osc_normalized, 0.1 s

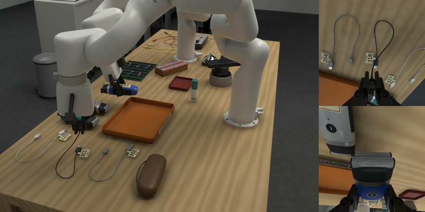R 478 122 83, -32 11 -94, -31 -95 0, 46. L 643 403 103, -1 -4 -100, 98 -21 0, 12. Camera 629 1288 632, -23 -85 -47, -97 25 2

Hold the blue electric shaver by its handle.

[-0.010, 0.047, -0.004, -0.001, 0.006, -0.107, 0.17, 0.000, 0.000, 0.000, 0.000, 0.000, 0.000, 1.00]
